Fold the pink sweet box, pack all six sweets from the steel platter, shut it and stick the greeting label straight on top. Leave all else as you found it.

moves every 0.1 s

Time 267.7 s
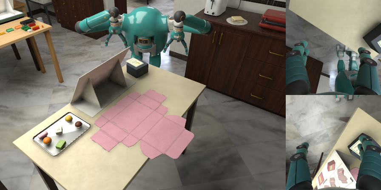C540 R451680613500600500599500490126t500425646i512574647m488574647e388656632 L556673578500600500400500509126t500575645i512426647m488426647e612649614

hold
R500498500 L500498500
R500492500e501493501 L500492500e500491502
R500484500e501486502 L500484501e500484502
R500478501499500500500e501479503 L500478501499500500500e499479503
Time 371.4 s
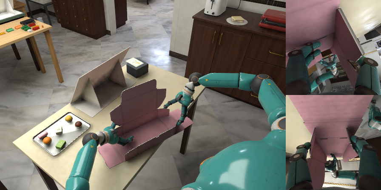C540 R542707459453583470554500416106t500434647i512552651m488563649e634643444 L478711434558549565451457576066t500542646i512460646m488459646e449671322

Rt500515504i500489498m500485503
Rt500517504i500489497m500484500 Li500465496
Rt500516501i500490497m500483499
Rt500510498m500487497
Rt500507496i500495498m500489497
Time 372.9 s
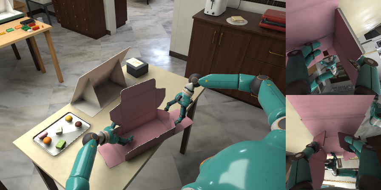C540 R541707458451581469553500415080t500448650i512537648m488553649e633644444 L478711434558549565451457576066t500542646i512459646m488459646e449671322

Rm500498500
Rt500501500
hold
Rt500502500m500497500
R496502498499499501500t500498496i500510499m500501498
R487503491497499504500i500504499m500500498e495504500
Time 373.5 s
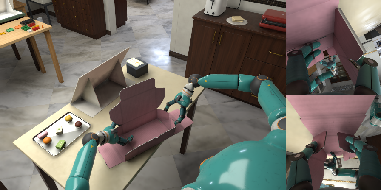C540 R540707457450580468554500416083t500447648i512542648m488553648e633644444 L478711434558549566451457576066t500542646i512459646m488459646e449671322

R478503484496500506500t500500497i500497499m500505499
R472503480496500506500i500497500m500503500 Lt500501500
R471503480497500504500t500498500i500507500m500501500
R474502482499500501500t500496500i500516500
R478501486501500498500t500497500i500513500m500498500
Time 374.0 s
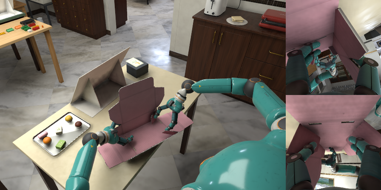C540 R526708448445575465554500416089t500446646i512550647m488555647e627648444 L478711434558549565450457576067t500543646i512459646m488459646e449671322

R484501490t500492499i500512499m500504499
R489501493t500492499m500505499
Rt500492499m500506499
R501501501t500506500i500496500m500495500
R512501509499500502500t500510500m500494500 Lt500499500
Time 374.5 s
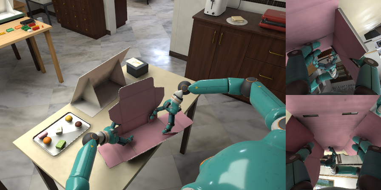C540 R523708446445576465554500416096t500443645i512555647m488556646e623647444 L478711434558549565450457576067t500543646i512459646m488459646e449671322

R524501517498500503500t500514500i500490500m500490500
R535501524498500503500t500510500i500488500m500487500
R541500526498500502500i500488500m500487500
R540499523496503500500i500488500m500487500
R533499519494506498500t500504500i500488500m500488500
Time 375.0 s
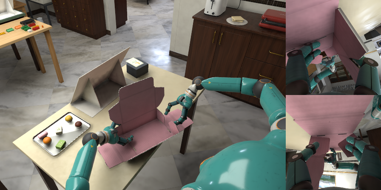C540 R543708457442572463551497414067t500455645i512539647m488538646e637648442 L478711434558549565450457576067t500543646i512459646m488459646e449671322

R522499513491509496500t500506500i500488500m500489500
R513500507490511494500t500508500i500495500m500495500
R510500505489512493500t500512500i500495500m500495500
R510499505489513493500t500511500i500496500m500496500
R510499505490513493500t500502500
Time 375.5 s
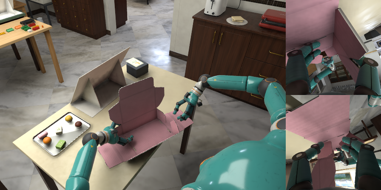C540 R550707461441571462532477408046t500467646i512530647m488530646e643646441 L478711434558549565450457576067t500543646i512459646m488459646e449671322

R509499504490512493500t500503500i500497500
R509500504489512493500t500502500
R510500505489513493500t500507499i500496499m500497500
R510499505489513493500t500501500i500499500m500499500
R509499505489512493500t500504499i500496499m500497499
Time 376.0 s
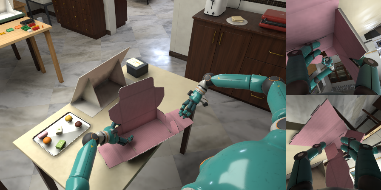C540 R556706463441571462502454411037t500472645i512526646m488526646e646644441 L478711434558549565450457576067t500543646i512459646m488459646e449671322

R509500505490512493500t500499500i500501500m500501500
R510500505490512493500t500503500i500498500m500498500
R510499504489512493500t500502501i500500501m500499501
R510499504489513493500t500502500i500498500m500499500e504492500
R510500505489513493500t500499500i500501500m500501500
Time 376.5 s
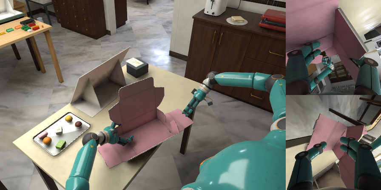C540 R562705465441571462475439425033t500474645i512524647m488525646e648641440 L478711434558549565450457576067t500543646i512459646m488459646e449671322

R509500505490512493500t500503499i500497499m500497499 Lt500501500
R510499505490512493500t500499500i500501500m500501500
R510499505489513493500t500503500i500497500m500498500
R510500505489513493500t500501501i500499501
R509500504490512494500t500502500i500498500
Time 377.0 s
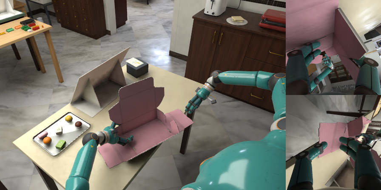C540 R568705467440571462451430447030t500476645i512523647m488524646e650638440 L478711434558549565450457576068t500543645i512459646m488459646e449671322

R510499504490512493500t500501500i500499500m500498500 Lt500499500
R509500504490511494500t500503499i500497499
R504500503494507497500t500500501i500499500m500501500
R501501502t500503499i500498499m500499500
Rt500499500i500501500
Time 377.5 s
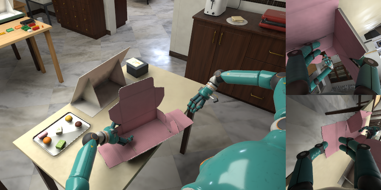C540 R571704468440570462441429462027t500478645i512521646m488522646e652637439 L478711434558549565450457576067t500543646i512459646m488459646e449671322

hold
R500504501i500501501
R504518504500500499500m500500501
R506531505
R498534500
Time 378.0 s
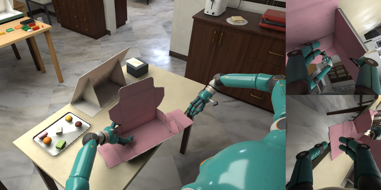C540 R573713469440571462440429462028t500477645i512522647m488522647e650641440 L478711434558549565450457576067t500543646i512459646m488459646e449671322

R487528493 Li500466496
R477516486
R472501483
R480485490
R491475497
